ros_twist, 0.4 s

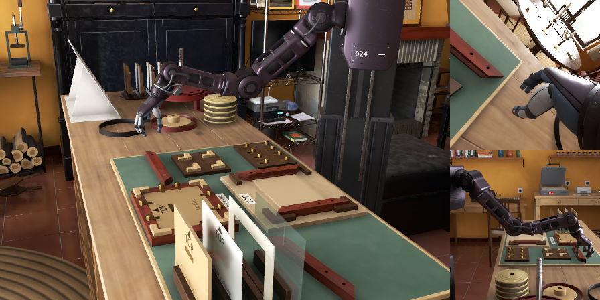R 255 -682 75, -7 11 -99, 53 -84 -13, 37, tips 12 14 105, 20 64 105, 6 64 106, -9 34 55, -18 33 50. Base. Camera 1675 -218 568, -93 -14 -35, -16 99 2

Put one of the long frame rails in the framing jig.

twist: {linear: {x: 0.007, y: 0.003, z: 0.000}, angular: {x: 0.00, y: 0.00, z: 0.00}}
gripper: {position: 0.038}
thumb: {thumb_x: 0.000, thumb_y: 0.000, thumb_z: 0.000}
index: {index_x: 0.000, index_y: 0.000, index_z: 0.000}
middle: {middle_x: 0.000, middle_y: 0.000, middle_z: 0.000}
ring: {ring_x: 0.000, ring_y: 0.000, ring_z: 0.000}
little: {little_x: 0.000, little_y: 0.000, little_z: 0.000}
cmd_vel: {linear: {x: 0.203, y: 0.102}, angular: {z: -0.006}}
